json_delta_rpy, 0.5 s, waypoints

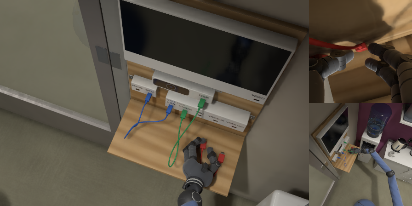R 1030 259 25, 34 81 -47, -78 52 35, 22, tips 0 -24 176, 15 23 179, -15 20 177. Base. Camera 804 -199 1398, 4 43 -90, 100 -8 1

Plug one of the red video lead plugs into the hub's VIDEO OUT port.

{"arm": {"position": {"x": 1.5, "y": 1.8, "z": -6.4}, "rotation": {"roll": 0.0, "pitch": 0.2, "yaw": 0.0}, "grip": 0.11, "thumb": {"thumb_x": 0.0, "thumb_y": 2.2, "thumb_z": 0.8}, "index": {"index_x": 0.0, "index_y": -6.3, "index_z": -1.2}, "middle": {"middle_x": 0.0, "middle_y": -3.0, "middle_z": 0.4}}}
